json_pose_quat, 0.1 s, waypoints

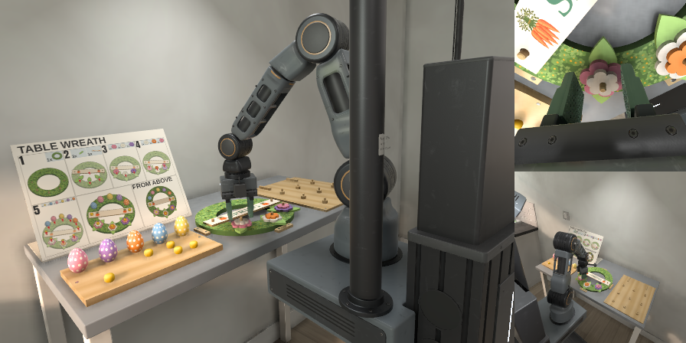R 377 125 43, 1 0 -100, -46 -89 0, 46. Base. Camera -385 625 347, 78 -58 -21, -61 -79 -6
{"arm": {"position": [0.377, 0.125, 0.043], "rotation": [0.001, 0.971, -0.239, 0.005], "gripper": 0.046}, "base": [0.000, 0.000, 0.000]}

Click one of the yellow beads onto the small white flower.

{"arm": {"position": [0.352, 0.249, 0.058], "rotation": [0.002, 0.986, -0.167, 0.001], "gripper": 0.029}}
